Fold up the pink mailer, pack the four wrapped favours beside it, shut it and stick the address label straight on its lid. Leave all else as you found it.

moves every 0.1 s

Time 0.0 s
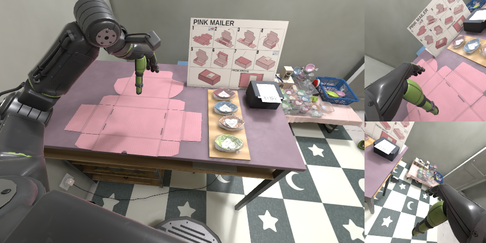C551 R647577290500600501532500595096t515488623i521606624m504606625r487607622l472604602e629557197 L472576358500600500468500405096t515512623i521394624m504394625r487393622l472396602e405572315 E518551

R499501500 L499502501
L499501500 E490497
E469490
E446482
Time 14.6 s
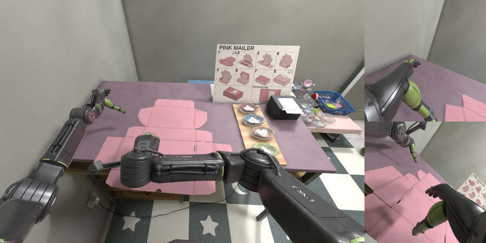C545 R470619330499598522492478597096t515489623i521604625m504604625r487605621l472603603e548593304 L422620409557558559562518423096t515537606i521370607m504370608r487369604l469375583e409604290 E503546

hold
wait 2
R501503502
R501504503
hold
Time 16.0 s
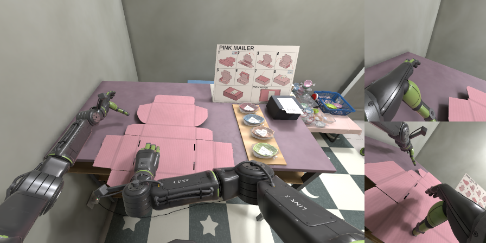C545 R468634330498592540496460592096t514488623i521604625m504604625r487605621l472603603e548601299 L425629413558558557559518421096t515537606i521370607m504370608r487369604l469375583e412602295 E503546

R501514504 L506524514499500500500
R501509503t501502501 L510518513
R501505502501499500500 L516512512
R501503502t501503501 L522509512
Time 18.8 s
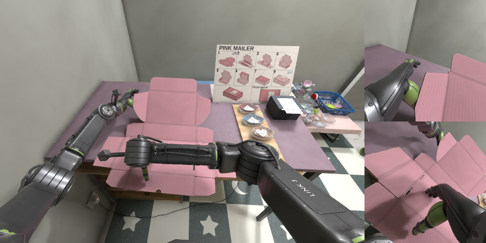C545 R469634330501600492496508600096t515490624i522604625m503602626r487605621l472603603e547589308 L451623411576552539539512409096t512533609i521370607m504370608r487369604l469375583e417601299 E503546

Rm503507501 L513497490496515497500t504505496
Rm503508501 L515502486494515498500t504505496
L516505484493515499500t504505496
Rm504510500 L516507484493515500500
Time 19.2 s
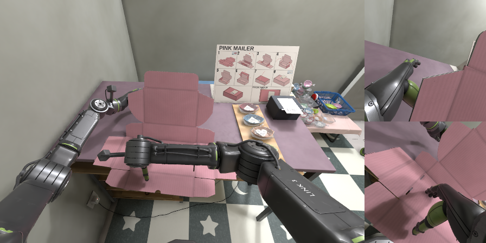C545 R469634330501600492496508600096t515490624i522604625m503601626r487605621l472603603e547589308 L458618402586550513512504401096t515537606i521370607m504370608r487369604l469375583e415598301 E503546

L515510484496514501500
Rm505511500 L514513485498513502500
Rm505511500 L513515486499511503500t501501498
L512519487500510504500t501501499
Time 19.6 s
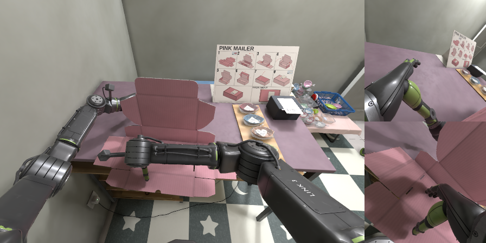C545 R469634330501600492496508600096t515490624i522604625m503602626r487605621l472603603e547589308 L464617392585551489486501401096t516538604i521370607m504370608r487369604l469375583e416596303 E503546

Rm505512499 L512528484500508508500
L511537482500505513500
Rm506512499 L507539481501500515500t500501499
L501524480504498514500t498501499
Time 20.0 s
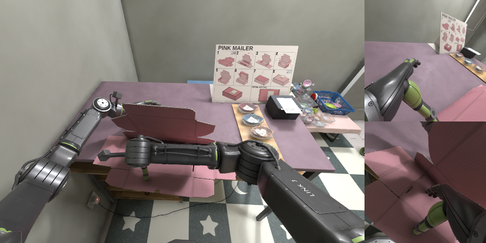C545 R469634330500600491496509600096t515490624i522604625m505603625r487605621l472603603e546589308 L468625381574564478472499404096t519538604i521370607m504370608r487369604l469375583e412598300 E503546

L500520481505498513500
L500522485504498512500t496500499e468503471
Rm503507501 L499518493503498508500t496500499
Rm503504501
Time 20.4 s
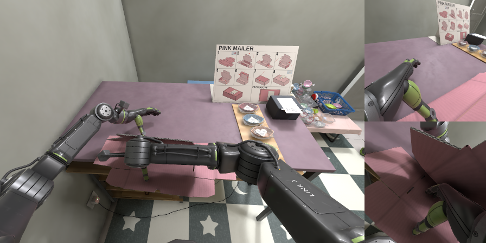C545 R469634330501600491496509600096t515490624i522604625m506610624r487605621l472603603e547589308 L468630374563576482472500404096t516537605i521370607m504370608r487369604l469375583e405599294 E503546

Rm502503502 Lt497501499
Rm502502502
Lt497501498
Rm501501502 Lt496501498
Rm501500502
Rm501499502
Rm501499502
Rm501498502 L502512501502500501500
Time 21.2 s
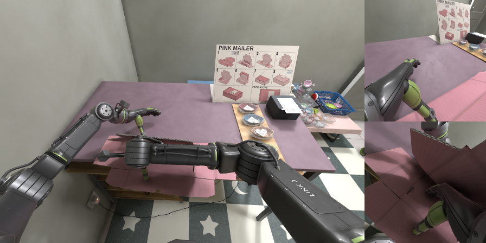C545 R468634330500600492495508600096t515490624i522604625m505609625r487605621l472603603e546589308 L468630374562576481472499404096t515537605i521370607m504370608r487369604l469375583e405598294 E503546

Rm500497502 L505511500502502501500t496502498
Rm500496502 L504511501502502500500
Lt499502498
Rm501495502
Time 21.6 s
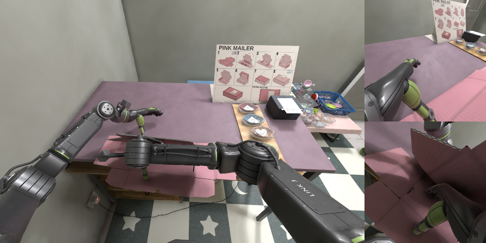C545 R468634330500600492495508600096t515490624i522604625m504608625r487605621l472603603e547589308 L470629373560577478468499405096t513537605i521370607m504370608r487369604l469375583e406598295 E503546

Rm501494502
Rm501493503 Lt500502498
hold
Rm500492503
Rm500491503
Lt500502499
Rm500490503 L500512501
Lt501502499
Rm501489503
hold
Rm501488502
L500511503501497498500
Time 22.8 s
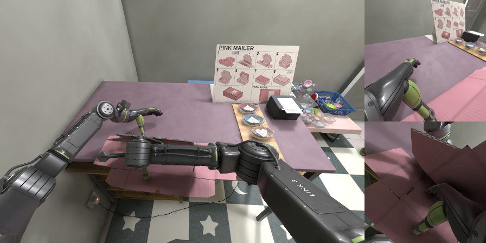C545 R469634330500600493495507600096t515490624i522604625m504607625r487605621l472603603e547589307 L469630373560577478467499406096t514537605i521370607m504370608r487369604l469375583e407598295 E503546

Rm500487502 L499503516498497490500
L498494532495496482500
Rm500487503 L494487543496491480500t498501499
L489486545497486482500t496501499
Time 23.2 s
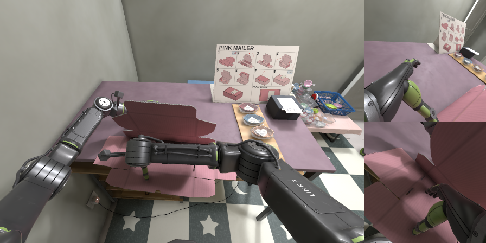C545 R469634331500600492495508600096t515490624i522604625m504606624r487605621l472603603e547589308 L470624382576561476471499404096t518538605i521370607m504370608r487369604l469375583e415597301 E503546

Rm500487503 L484490543499479487500t496501499
R502514496m499487504 L481494541500474493500
R502510496 L472501534505474501500t498500500
R502506496 L462505528509477509500t501499500
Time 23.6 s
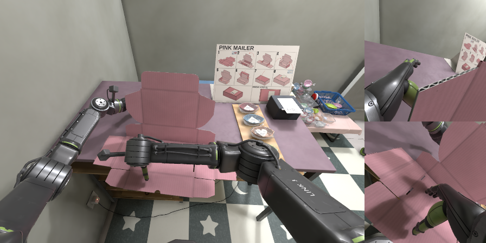C545 R469634330500600491495509599096t515490624i522604625m505606625r487605621l472603603e547588307 L459620399584554509508505400096t514537606i521370607m504370608r487369604l469375583e415597301 E503546

R502502497m499485503e500497501 L457508525511479512500
R502499498e500493503 L458507523510481513500
R502496499e500490505 L461503516507485517500t500500501
R501492500m500501499e499489505 L464498509503489521500
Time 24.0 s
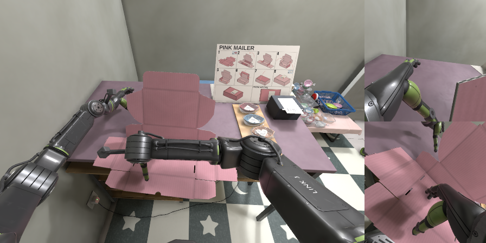C545 R469632329500599487495513599094t515490624i522604625m504592628r487605621l472603603e548585308 L442621406564569535528522407096t515536606i521370607m504370608r487369604l469375583e408597296 E503546

R500490501m500510498e498490504 L466494505500492524500
R500490501m500511498 L467492502498494525500
R500493500505502501500m500509498 L467488493498494522500
R500495499510504501500 L468484483498494518500
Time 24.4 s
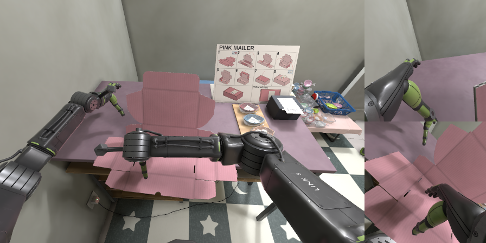C545 R469628329500599489496511599096t515490624i522604625m504603626r487605621l472603603e548583309 L428618405537585538528529409096t515536606i521370607m504370608r487369604l469375583e401592294 E503546

R500498499508503500500 L479489486499496511500
R500500500503501500500
L500503503499500501500
hold
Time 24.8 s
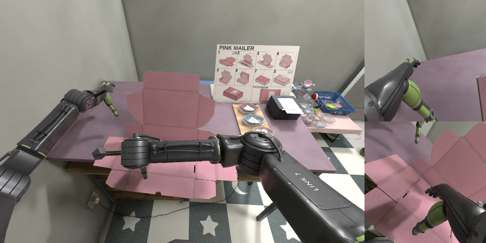C545 R470627329500600497499503600096t515490624i522604625m504605625r487605621l472603603e548583310 L423614401527588539529531409096t515537606i521370607m504370608r487369604l469375583e397591292 E503546

hold
hold
hold
R499502500
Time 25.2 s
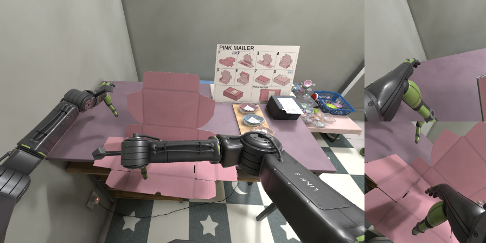C545 R470627329500600497499503600096t515490624i522604625m504605625r487605621l472603603e548583310 L423614401527588539529531409096t515537606i521370607m504370608r487369604l469375583e397591291 E503546

L500504504
hold
R501502501
hold
hold
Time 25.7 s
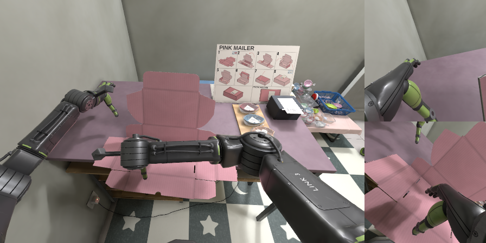C545 R469627328500600497499503600096t515490624i522604625m504605625r487605621l472603603e547583309 L423615401527588539529531409096t515537606i521370607m504370608r487369604l469375583e397591291 E503546

R522504505499503500500
R543507510498506500500e534501502
R553508512498507500500
R551507512498507500500
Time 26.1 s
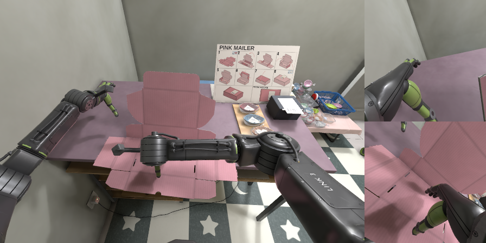C545 R484628331499600495506505600096t515490624i522604625m504605625r487605621l472603603e561584310 L423615401527588539529531409096t515537606i521370607m504370608r487369604l469375583e397591292 E503546

R545509513498506500500
R537511516498505499500
R522513521e518498497
R509514524499500500500e506497500
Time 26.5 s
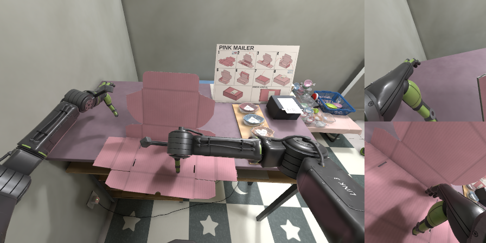C545 R500632337499600493513507599096t515490624i522604625m504605625r487605621l472603603e573584307 L422615401527588539529531409096t515537606i521370607m504370608r487369604l469375583e397591292 E503546

R503510523500497500500
R502505520500496500500
R502503519500496500500
R502503518500497500500
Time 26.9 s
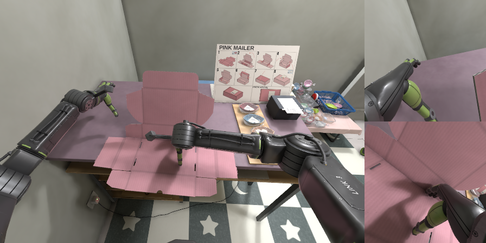C545 R501634346499600493508507599096t515490624i522604625m504603625r487605621l472603603e574583308 L422615401527588539529531409096t515537606i521370607m504370608r487369604l469375583e397591292 E503546

R501503512500498500500m501501500
R500501504m501502500
R499496494
R499490487
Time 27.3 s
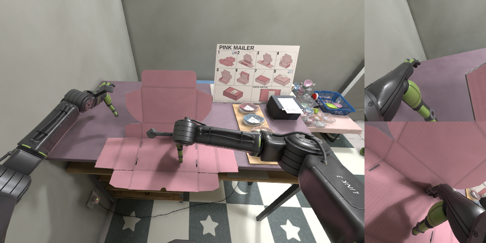C545 R501634348500600493506507600096t515490624i522604625m504605625r487605621l472603603e574582308 L422615401527588539529531409096t515537606i521370607m504370608r487369604l469375583e397591291 E503546

R500487484m499500500
R500487485
R500493492m500499500
R500499498
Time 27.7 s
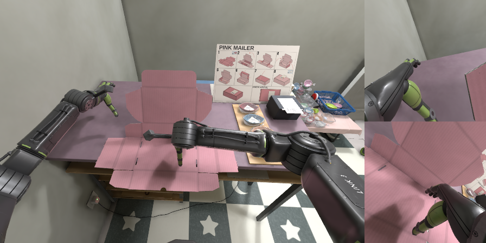C545 R500628341499600493506507600096t515490624i522604625m504605625r487605621l472603603e575581308 L422615401527588539529531409096t515537606i521370607m504370608r487369604l469375583e397591292 E503546

hold
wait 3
R500501502
R500501503
Re500495502
